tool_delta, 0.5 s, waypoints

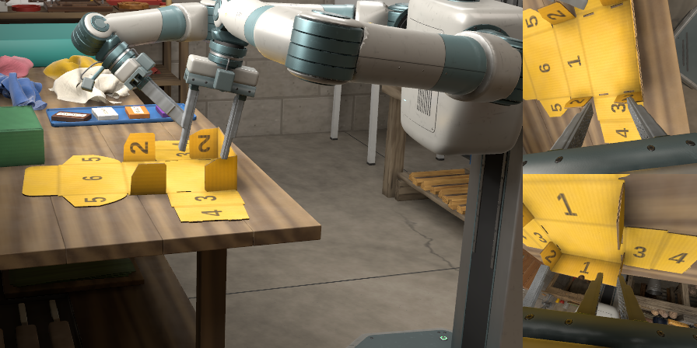R -148 456 1779, 74 66 -10, -1 16 99, 28. L -93 458 1583, -21 98 -4, 96 22 18, 70. Base. Camera 549, 1 30 95, 100 -3 0

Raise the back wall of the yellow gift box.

R537493464490521496500 L500502507501500500501 B500500500
